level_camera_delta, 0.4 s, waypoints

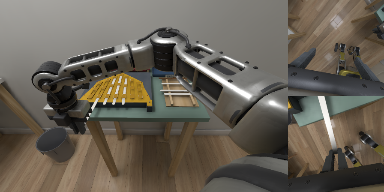R -221 373 251, -1 100 -3, 100 0 -8, 11. L -382 96 25, 0 100 0, 85 0 52, 110. Base. Head -31 41. Camera 416, 0 66 75, 100 0 0

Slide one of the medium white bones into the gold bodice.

R508500586500500500489 L500499501 B500500500 E500500
